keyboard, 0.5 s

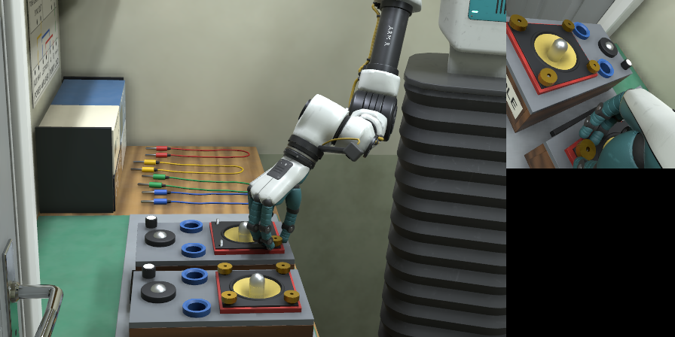R 60 567 1235, 0 100 1, -79 0 -61, 20, tips 15 28 125, 23 64 126, 6 63 125, -10 40 65, -21 39 59. Base. Camera 697, 1 34 94, 100 -4 0

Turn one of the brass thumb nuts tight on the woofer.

> d1 w1 e29 x20 thumb 2 14 -5 index -1 -6 -2 middle 0 -5 -3 ring 0 0 -3 little 0 0 -3
